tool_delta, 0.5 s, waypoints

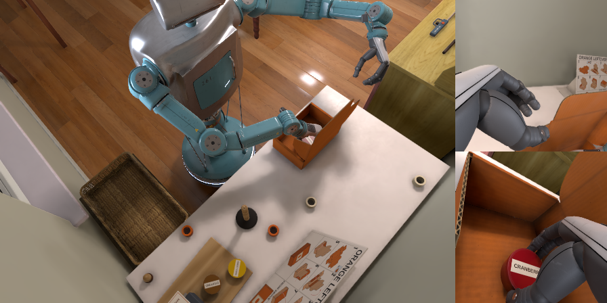R 214 1195 605, 0 100 0, 99 0 10, 57, tips 15 9 124, 21 81 125, 4 80 125. L 368 929 702, -64 56 -53, -63 0 77, 26, tips 15 -26 124, 21 -67 126, 4 -68 125. Base. Camera 2021, -10 90 43, 99 11 0

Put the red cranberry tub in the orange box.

R499499504500500500510t500496500i500506500m500506500 L500500500500500500501t500500500i500500500m500500500 B500500500
